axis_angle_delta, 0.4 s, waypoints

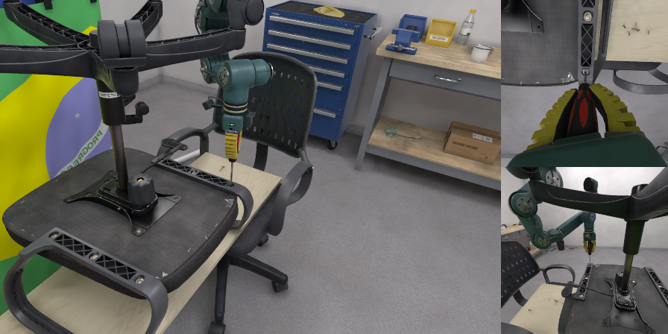R 116 -161 881, 0 0 -100, -29 96 0, 16. Base. Camera 529 -955 1425, -34 76 -55, 89 45 7

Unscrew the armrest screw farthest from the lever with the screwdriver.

position: -0.2 0.1 -1.5; rotation: 0.00 0.02 1.00 20.3; gripper: 0.3
base: 0.0 0.0 0.0
